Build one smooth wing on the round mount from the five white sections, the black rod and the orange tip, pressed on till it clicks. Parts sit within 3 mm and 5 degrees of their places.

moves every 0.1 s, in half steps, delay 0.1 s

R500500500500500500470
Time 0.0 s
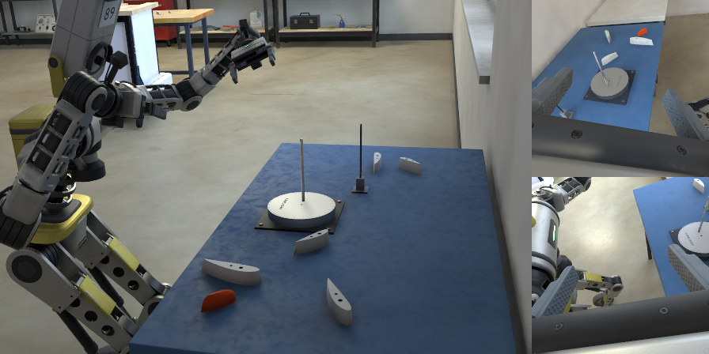C521 R429587573521542588597505475110e376623516 L488593696508533406408539506110e430622757

R510512495498506499500
R523532489496516500500
R541556481493530502500
R555574473490546505500
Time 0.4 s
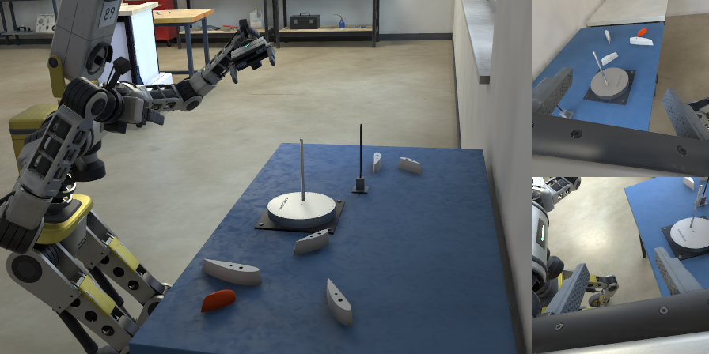C521 R434594571531545584593504463080e377629518 L488593696508533406408539506110e430622757

R561582469489556507500
R561582469487560506500
R557578468486562508500
R555576467488562510500
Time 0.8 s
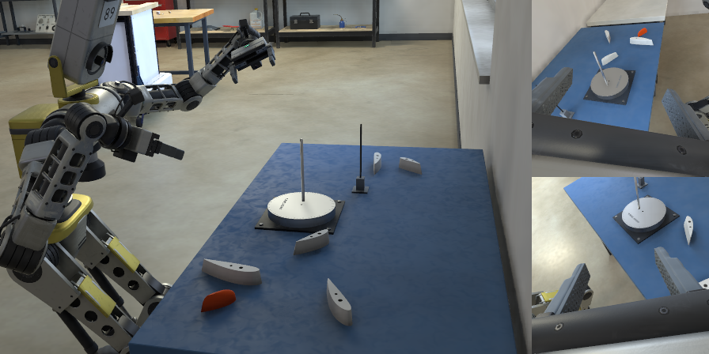C521 R447611564560553559569504427080e374641522 L488593696508533406408539506110e430622757

R552572464489562511500
R552572464491562512500
R552570464491564514500
R553572462493564514500
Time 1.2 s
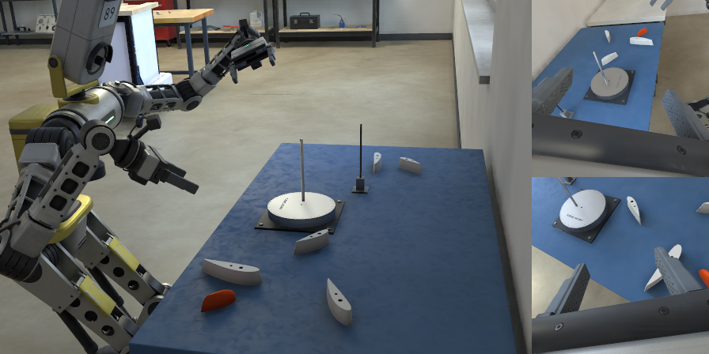C521 R458627556574562524529502404080e369642523 L488593696508533406408539506110e430622757

R547570466495558513500
R538566472498552512500
R532562476498548510500
R531566473500546511500e544488497
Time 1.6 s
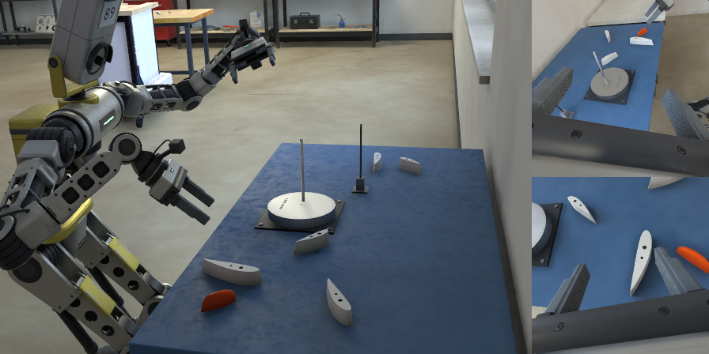C521 R467641550572569493489501401080e372631518 L488593696508533406408539506110e430622757

R534570472502546511500e563534515
R534568477501538509500e559540520
R530556481500526506500
R519536488500514504500
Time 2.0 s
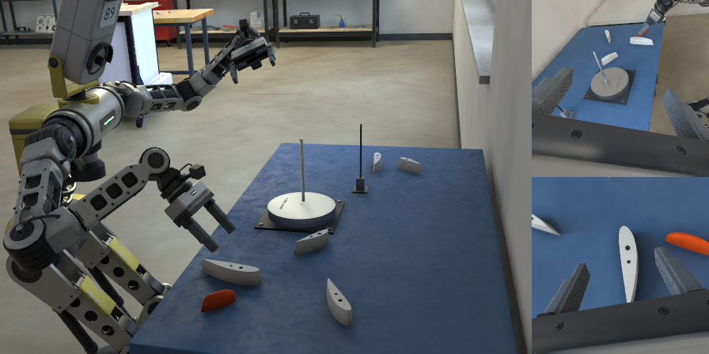C521 R474655545563574475463500407080e383638522 L488593696508533406408539506110e430622757

R508516495
hold
hold
hold
R506518496
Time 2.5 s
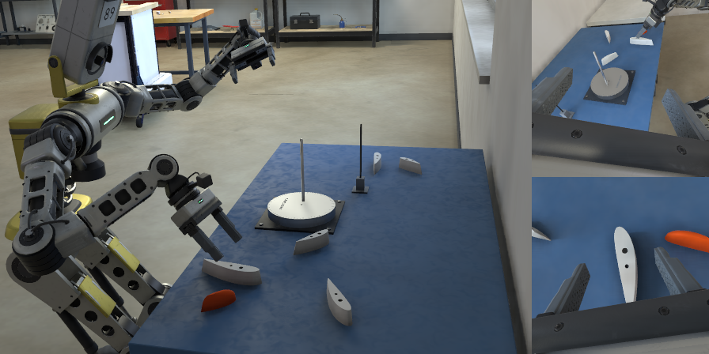C521 R475657545561574474461500408080e384640523 L488593696508533406408539506110e430622757

R514534490500500500470
R518548485
R521550484
R518544487
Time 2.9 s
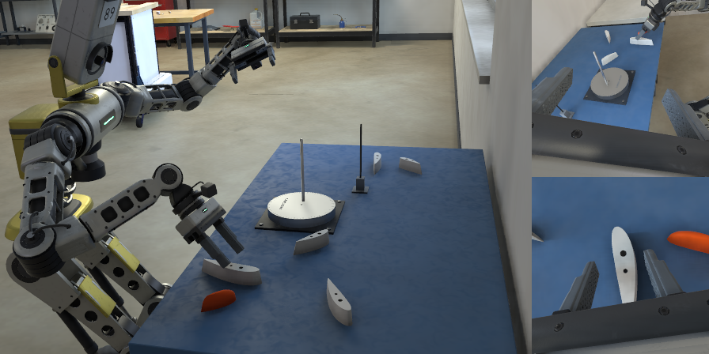C521 R478664543561575474461500408050e383643524 L488593696508533406408539506110e430622757

R512532492
R506520496
R501512498
R500506500
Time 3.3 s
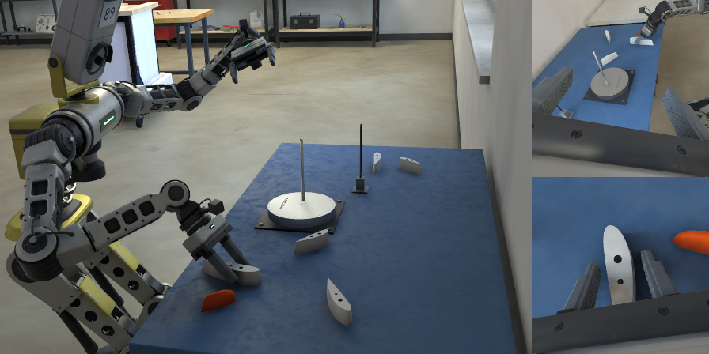C521 R480670541561574474461500408050e383645525 L488593696508533406408539506110e430622757

hold
hold
R500498500500502500460
R500498500500502500460
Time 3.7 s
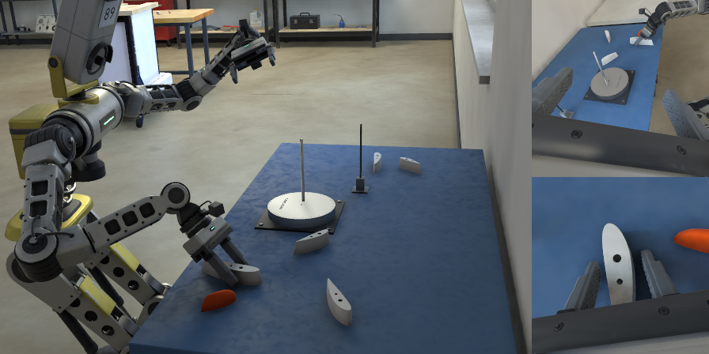C521 R480671541561574474460500408049e383645525 L488593696508533406408539506110e430622757

R500500500500500500464
hold
R500498500
R500482500
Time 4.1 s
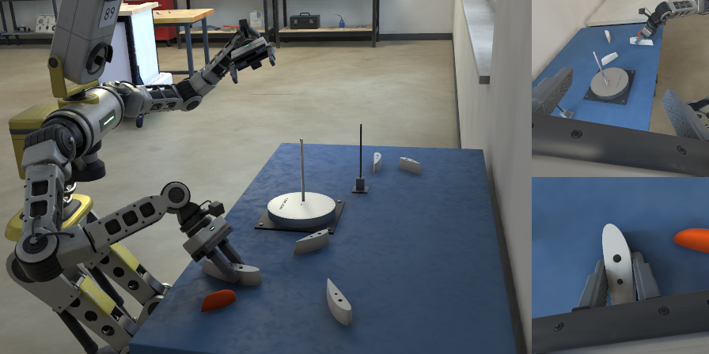C521 R480671541561575473460500408029e383645525 L488593696508533406408539506110e430622757

R500460500
R500440500
R500432500
R500438500
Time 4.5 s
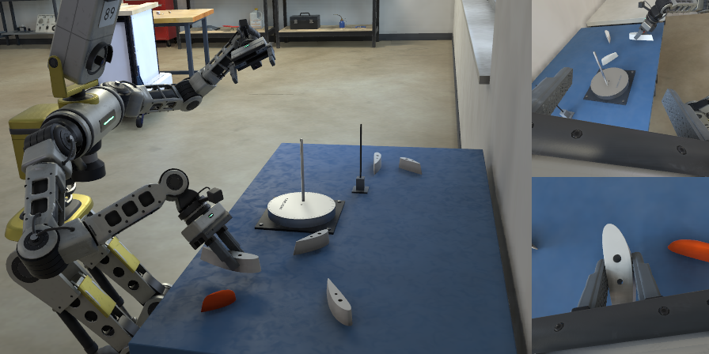C521 R480660541561574473460500408029e386642524 L488593696508533406408539506110e430622757

R500454500
R500474500
hold
hold
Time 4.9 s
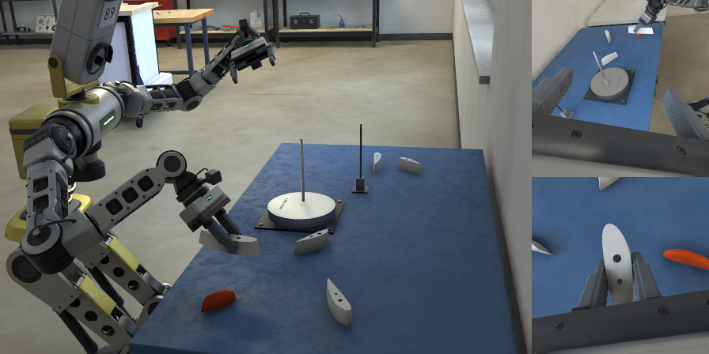C521 R480653541561574473460500408029e388640523 L488593696508533406408539506110e430622757

hold
B504500498
B516500491
B532499481
B545499472
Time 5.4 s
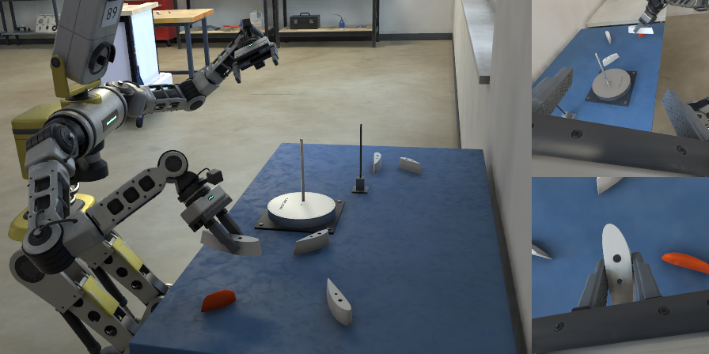C521 R483653537561574472458500409029e391640522 L496593693506533406409540508110e439622754

B552499468
L501500498 B553499468
R498500499 B547499472
R498500499 B535499479
